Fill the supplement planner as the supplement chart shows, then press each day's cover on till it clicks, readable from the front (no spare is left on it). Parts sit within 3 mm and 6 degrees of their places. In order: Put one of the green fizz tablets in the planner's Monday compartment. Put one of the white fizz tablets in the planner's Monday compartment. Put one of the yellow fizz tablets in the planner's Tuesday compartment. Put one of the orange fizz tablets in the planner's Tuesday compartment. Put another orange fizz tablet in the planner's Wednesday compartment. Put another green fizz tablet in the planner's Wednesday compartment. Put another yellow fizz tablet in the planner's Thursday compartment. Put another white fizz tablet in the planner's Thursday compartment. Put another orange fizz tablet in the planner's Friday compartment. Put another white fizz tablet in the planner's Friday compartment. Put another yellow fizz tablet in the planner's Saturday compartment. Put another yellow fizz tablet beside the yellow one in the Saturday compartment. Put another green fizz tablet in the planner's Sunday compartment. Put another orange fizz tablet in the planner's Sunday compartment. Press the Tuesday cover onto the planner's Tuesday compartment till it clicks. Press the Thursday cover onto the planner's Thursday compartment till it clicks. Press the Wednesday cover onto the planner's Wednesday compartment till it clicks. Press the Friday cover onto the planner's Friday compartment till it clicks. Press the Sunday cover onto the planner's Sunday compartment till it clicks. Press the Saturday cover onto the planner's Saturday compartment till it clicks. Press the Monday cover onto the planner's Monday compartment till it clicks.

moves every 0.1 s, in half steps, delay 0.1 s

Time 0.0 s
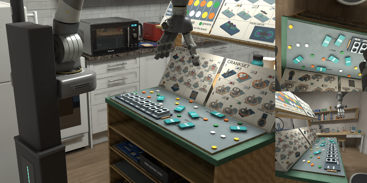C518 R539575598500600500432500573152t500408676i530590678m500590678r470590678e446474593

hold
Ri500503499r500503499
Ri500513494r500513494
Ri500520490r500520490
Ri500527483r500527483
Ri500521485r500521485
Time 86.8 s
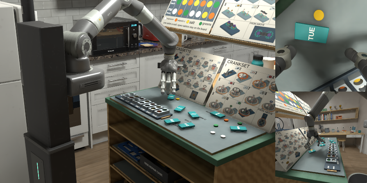C518 R544652728499600497487497401088t500443676i530625657m500555678r470625657e474523689

R520514513505514497500
R506504501502504499500
hold
hold
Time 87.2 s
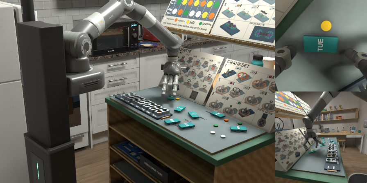C518 R548655731500600500478500402088t500443676i530625657m500555678r470625657e478530691

R500522500t500504500m500496500
R500540502t500505500m500495500
R500540500t500505500m500495500
R500526500t500505500m500495500
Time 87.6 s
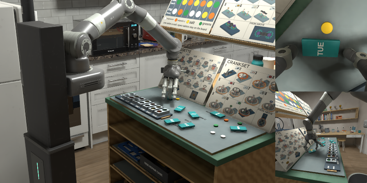C518 R548661731500600500478500402082t500446676i530625657m500551678r470625657e479532692

R499512498t500505499m500495498
Rt500505498m500495497
Rt500505496m500494493
Rt500506500i500499501m500492500r500499501
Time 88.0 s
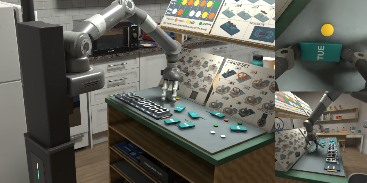C518 R548663731500600500478500402071t500451675i530625657m500546676r470625657e479534692

Rt500516499i500494505m500476498r500495504
Rt500527496i500493506m500462492r500493506
R500498500t500530494i500492506m500456487r500493506
R500486500500498500500t500530492i500492506m500457485r500492506
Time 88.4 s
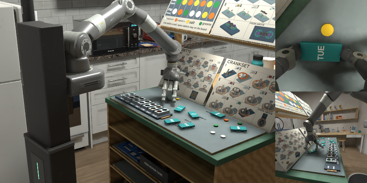C518 R548663731500600500478500402067t500453675i530619662m500544676r470619661e479534692

R496472499500492500500i500492506r500492506
R490456498500470500500i500492505r500492506
R482452496500448500500i500492505r500492505
R475460494500430500500i500492505r500493504
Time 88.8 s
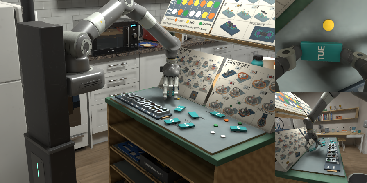C518 R546656730500600500495500400067t500454674i530609669m500544676r470610669e478529690

R470476495500416500500i500492505r500495503
R470488495500412500500i500492504r500494503
R469496493500414502500e515472471
R469500493498414501500i500496502r500496502e517476471
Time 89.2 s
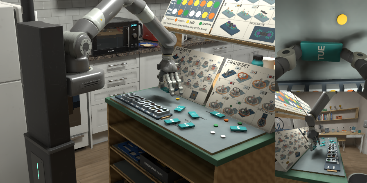C518 R540652729501600501556500417067t500454674i530599674m500544676r470602673e478520685

R471500493500412502500i500496502r500496502e512480474
R468500495500414502500e510480476
R469500493500414500500
R471498493500414500500i500499500r500497501
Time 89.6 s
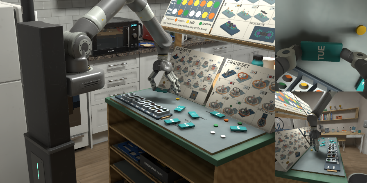C518 R533652728500600500596500470067t500454674i530595676m500544676r470598675e481515679

R469500493500412502500
R468500495500412502500
R468500495500414500500
R469500493500414500500
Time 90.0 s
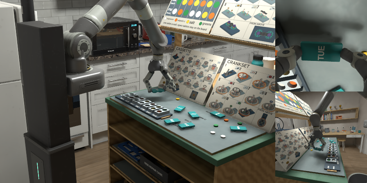C518 R526652726500600500593500538067t500454674i530594676m500544676r470595676e484511674

R471500493500414502500
R471500493500412502500
R471500493500412500500
R468500495500412500500
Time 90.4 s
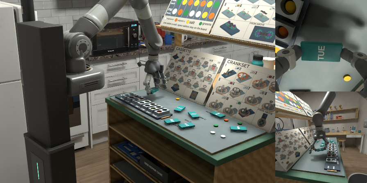C518 R519652725500600500548500588067t500454674i530594676m500544676r470595676e486509669

R468500495500414500500
R469500493500414500500
R471500493500414500500
R471500493500412500500
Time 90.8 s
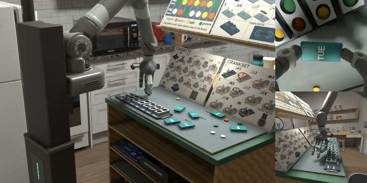C518 R512652723500600500481500598067t500454674i530594676m500544676r470595676e488507664

R469500493500412500500
R469500493500414500500
R468500495500414500500
R468500495498412500500
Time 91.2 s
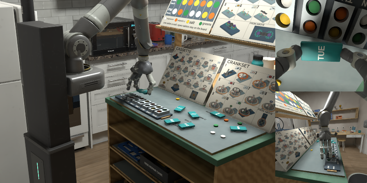C518 R505652722500600501423500564067t500454674i530594676m500544676r470595676e491506661

R471500493500412500500
R471500493500414502500
R471500493500414500500
R469500493500414500500
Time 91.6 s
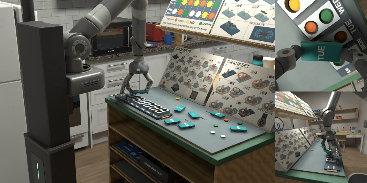C518 R499652721500600500400500501067t500454674i530594676m500544676r470595676e493507658

R470500495500420500500e513506487
R478500497500438500500
R486500497500460500500
R492500498500480500500
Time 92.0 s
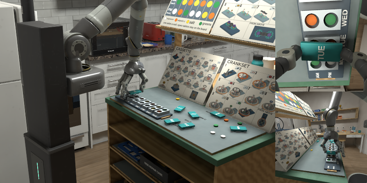C518 R493652719500600500414500449067t500454674i530594676m500544676r470595676e496507655

hold
hold
hold
R502510500500500502500
R504520501
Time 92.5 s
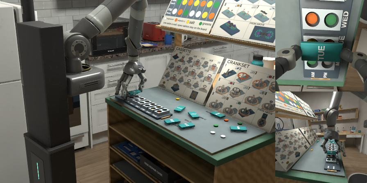C518 R493652719500600500417500444067t500454674i530594676m500544676r470595676e496507655

R504522501498500501500
R500516500
R498512500
R500510498
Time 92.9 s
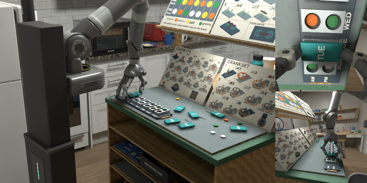C518 R493656720499600499417499444067t500454674i530594676m500544676r470595676e498511657

R502514500
R500516500
R500516500
R500520500
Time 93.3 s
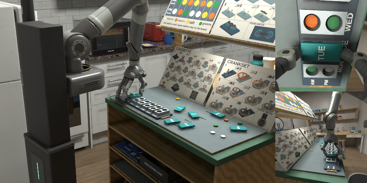C518 R493658719499600499417499444067t500454674i530594676m500545676r470595676e498512658

R500520500500498500500
hold
hold
R499506498
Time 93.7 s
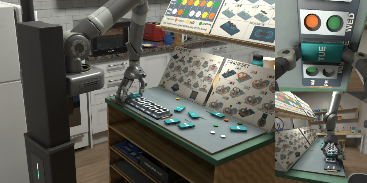C518 R493659720500600500417500444067t500455674i530594676m500545675r470595676e498512658

R499496498
R500496498
R500498500500500500500
hold
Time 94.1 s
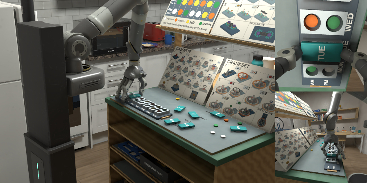C518 R493658720499600500417499444067t500455674i530594676m500545676r470595676e498512658

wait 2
Rt500521495m500466491
Rt500507499m500488499
R500484500t500499501m500500501
R500468498t500498501m500502502
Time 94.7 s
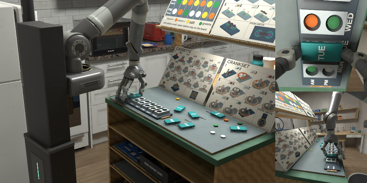C518 R493658720499600500417499444069t500454674i530594676m500546676r470595676e498512658

R507460496500508500500t500497501m500502501
R517466490500522500500t500492501i500509496m500507501r500508496
R534482479500544500500t500491501i500517491m500508501r500517491
R551496469500564502500i500517490r500517490
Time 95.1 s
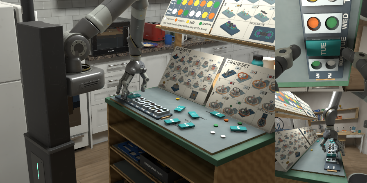C518 R496650718500600500411500454078t500449675i530599674m500551678r470599674e496507654

R562500463500576502500i500516489m500503500r500516489
R567500462500580500500t500498500i500514490r500514490
R565502462500580500500t500499500i500510492r500510492
R565500462500580500500i500506495r500506495
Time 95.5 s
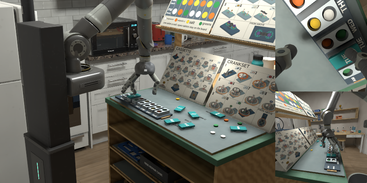C518 R509650710499600500401499512088t500443676i530620661m500555678r470620661e497505649

R567500462498580500500
R567500462498582500500i500502498
R564500464500580498500r500501499
R565500462500580498500
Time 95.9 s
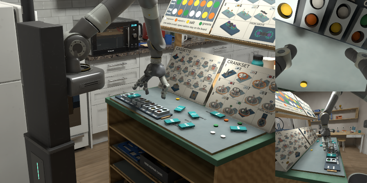C518 R524650702499600500428499569088t500443676i530624657m500555678r470624657e498504646

R565498462500580500500e509504488
R565500462500580500500e511506488
R565500462498580500500e510508494
R565500462498580500500e509510498
